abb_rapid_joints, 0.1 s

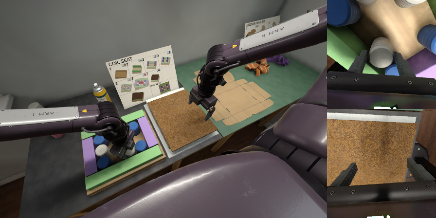R joints -31 128 6 122 -48 13 42, 384 -351 174, 0 0 -100, -99 -13 0, 110. L joints 95 15 -119 108 -63 -3 46, 374 31 87, 0 0 -100, 71 -71 0, 61. Torso joints 807. Base. Head -25 54. Camera 123 -34 689, 53 -25 -81, -43 -90 0
T_ROB_R: MoveAbsJ [-30.7,127.8,6.2,121.7,-48.5,12.9,41.8], vmax, fine, tool0;
T_ROB_R: g_MoveTo 110.0;
T_ROB_L: MoveAbsJ [95.1,14.9,-118.5,107.7,-62.5,-3.5,45.7], vmax, fine, tool0;
T_ROB_L: g_MoveTo 61.1;
Set_torso [806.9];
Set_base [0.0,0.0,0.0];
Set_head [-25.3,53.6];

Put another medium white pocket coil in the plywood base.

T_ROB_R: MoveAbsJ [-30.6,127.8,6.2,121.7,-48.5,12.8,41.9], vmax, fine, tool0;
T_ROB_L: MoveAbsJ [95.7,15.2,-118.0,108.3,-63.1,-3.0,46.1], vmax, fine, tool0;
T_ROB_L: g_MoveTo 61.3;
